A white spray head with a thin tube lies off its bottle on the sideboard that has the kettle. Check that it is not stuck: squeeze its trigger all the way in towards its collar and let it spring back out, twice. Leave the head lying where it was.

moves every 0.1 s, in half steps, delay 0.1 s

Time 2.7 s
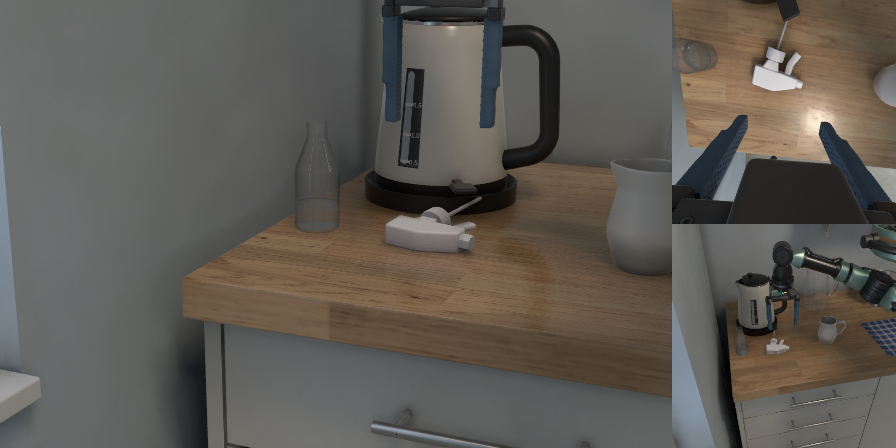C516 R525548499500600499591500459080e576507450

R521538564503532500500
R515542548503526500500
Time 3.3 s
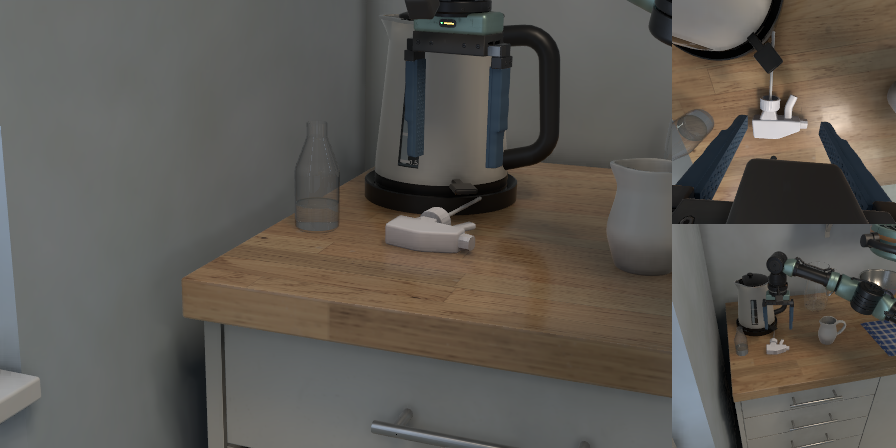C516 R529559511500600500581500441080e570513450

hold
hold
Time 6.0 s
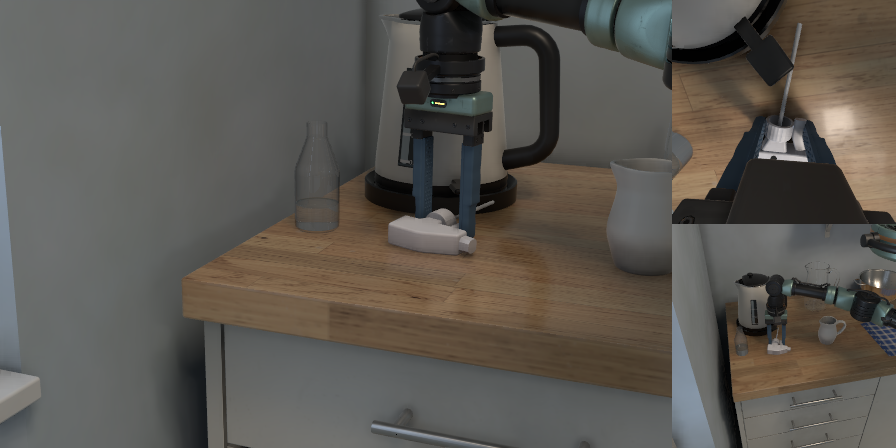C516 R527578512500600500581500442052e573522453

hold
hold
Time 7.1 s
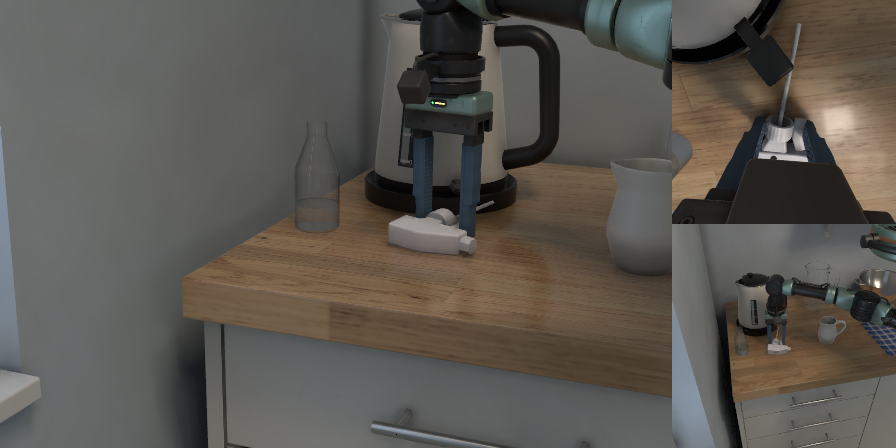C516 R527578512500600500581500442040e573522453

hold
R500500500500500500490
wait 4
R500500500500500500526
hold
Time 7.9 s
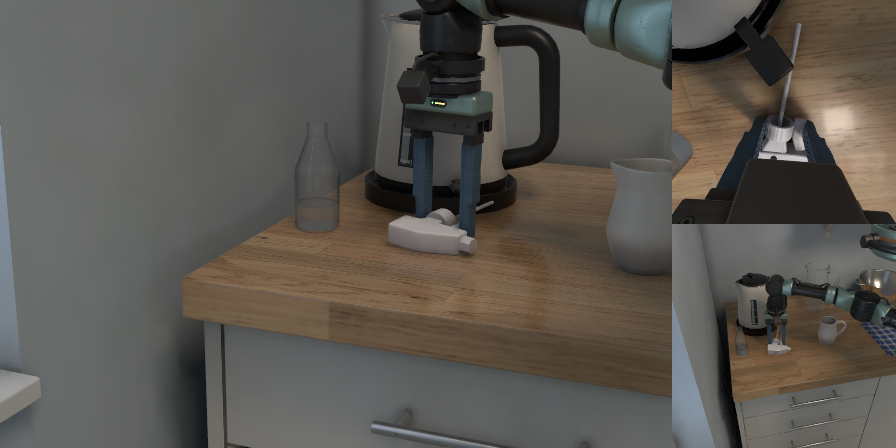C516 R527578512500600500581500442046e573522453

hold
hold
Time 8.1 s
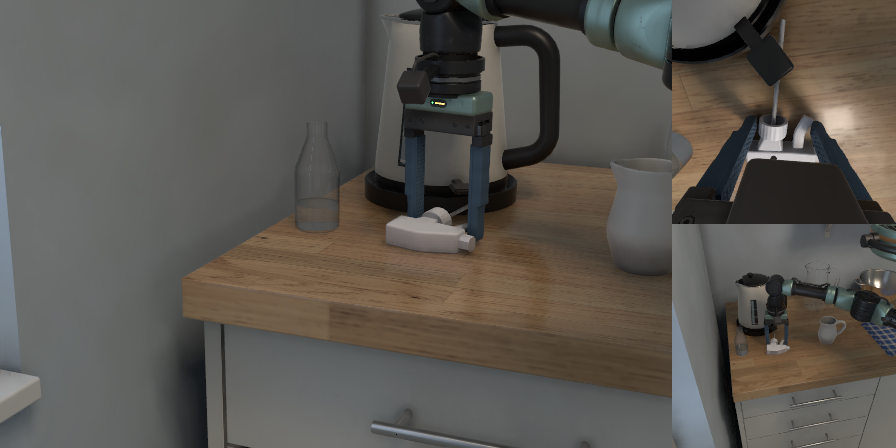C516 R527578512500600500581500442066e573522453

hold
hold
R500494500500500500514
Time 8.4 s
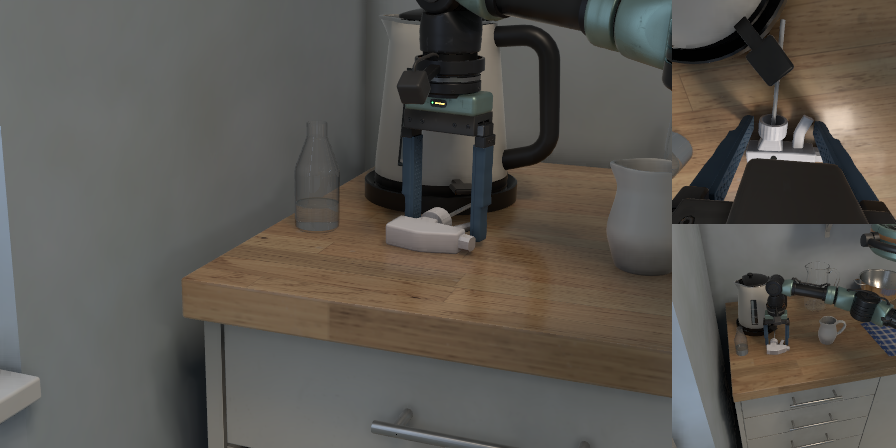C516 R527578512500600500581500442066e573522453

R500482500
R500462500
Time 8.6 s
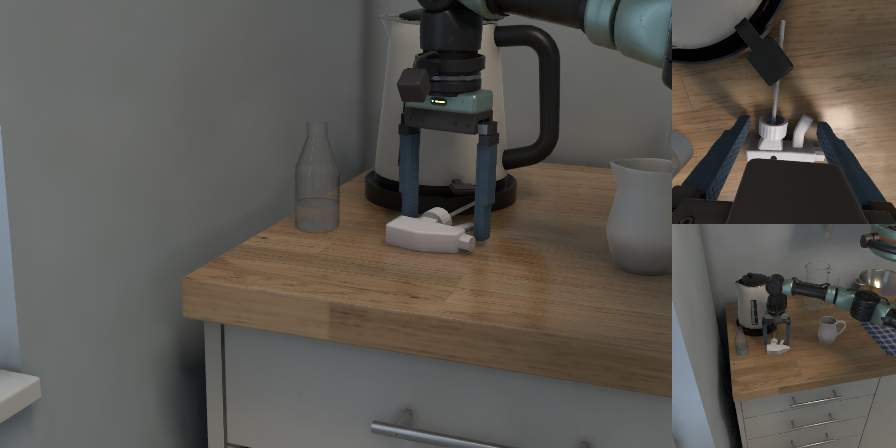C516 R527576512500600500581500442080e573521452

R500444500
R500434500
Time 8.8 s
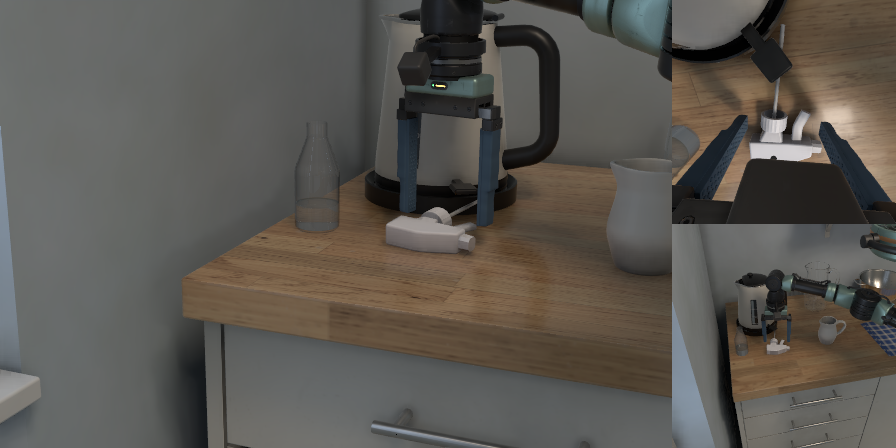C516 R527570512500600500581500441080e571519452

R500428500
R500430500
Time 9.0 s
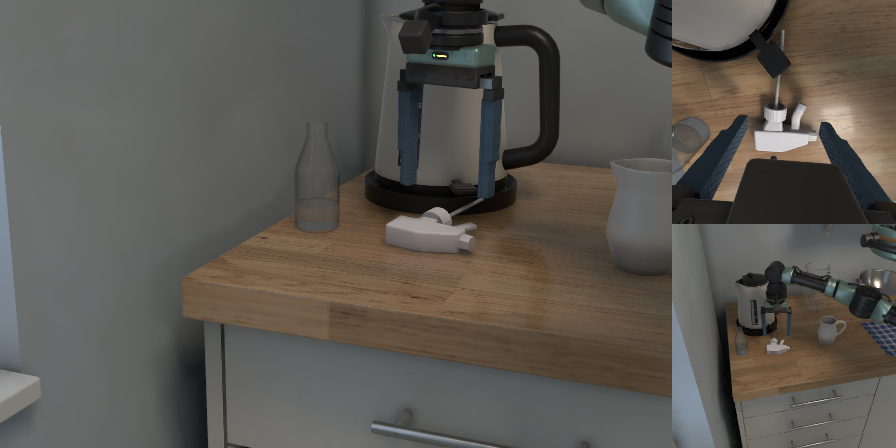C516 R528562512500600500581500441080e566515450

R500448497
R500476497
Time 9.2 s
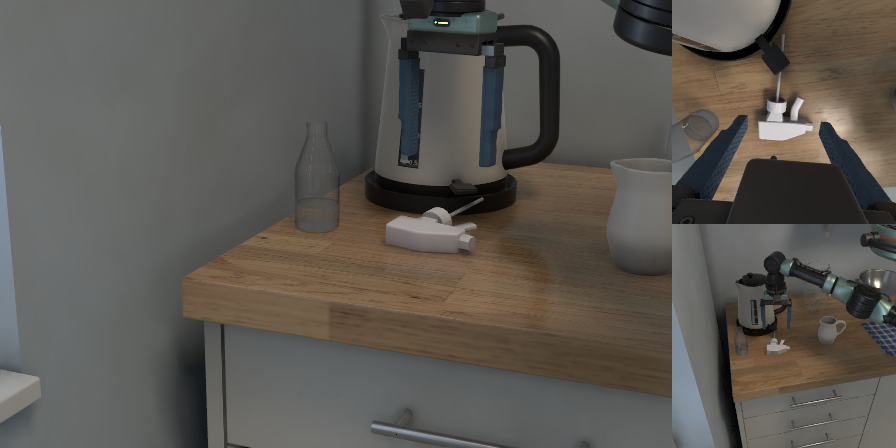C516 R527556512500600500581500442080e560511446

R500496500500500500500e509498499
R500502500e515502504
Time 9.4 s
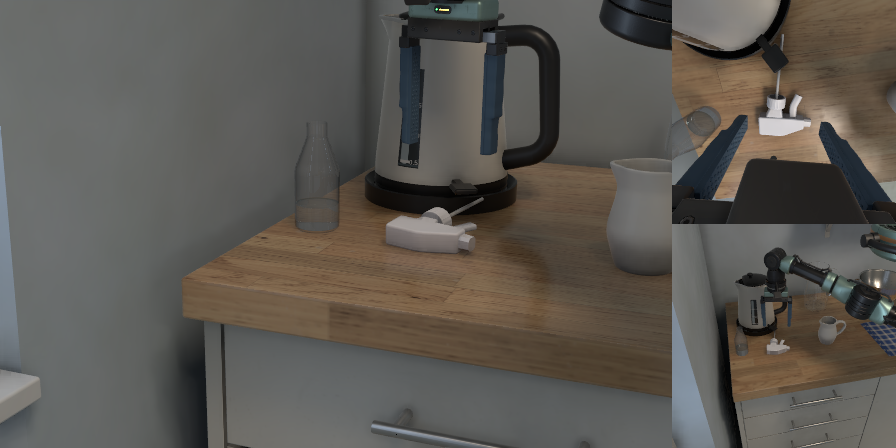C516 R527555511500600500581500442080e560511446

hold
hold
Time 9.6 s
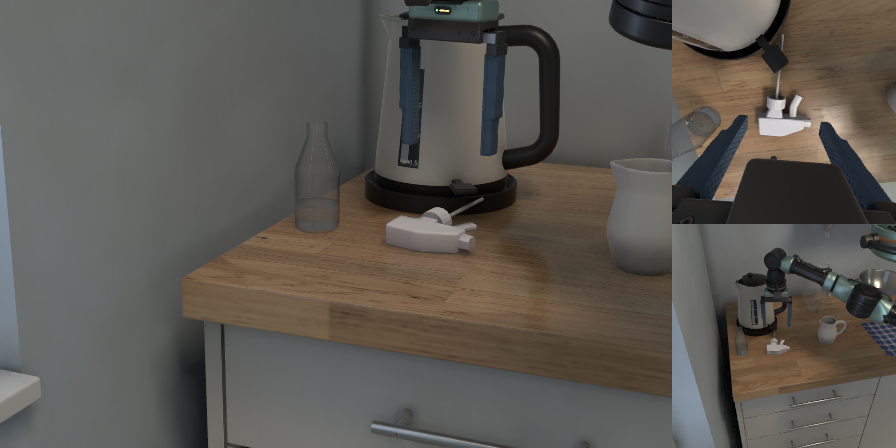C516 R528556511500600500581500442080e561511447

hold
hold
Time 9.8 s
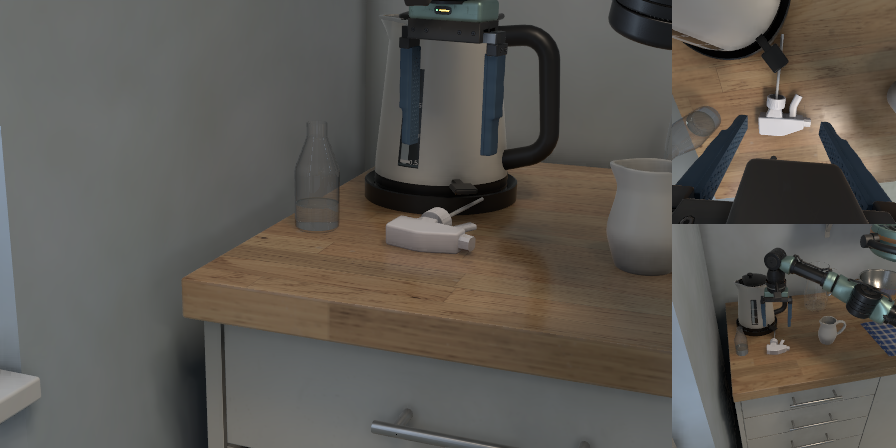C516 R528556511500600500581500442080e561511447

hold
hold
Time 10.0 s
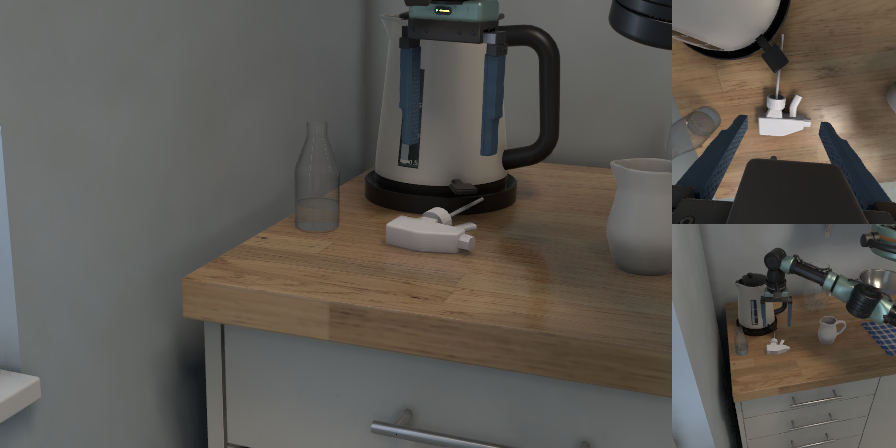C516 R528556511500600500581500442080e561511447

hold
hold
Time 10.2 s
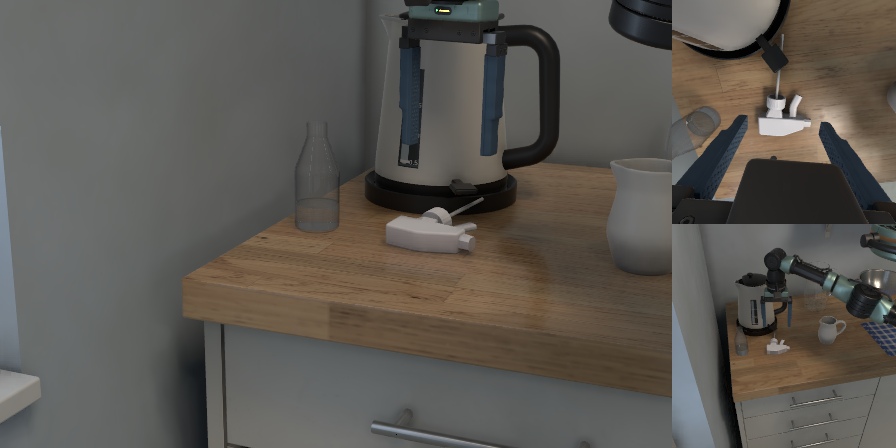C516 R528556511500600500581500442080e561511447

hold
hold
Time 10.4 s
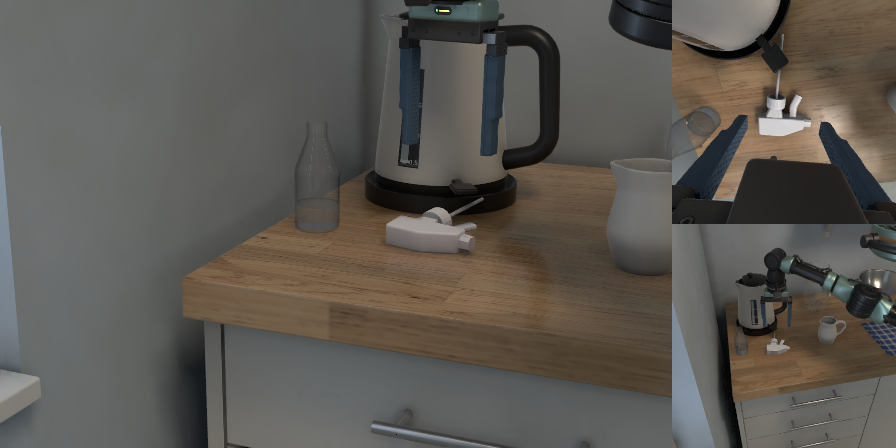C516 R528556511500600500581500442080e561511447

done
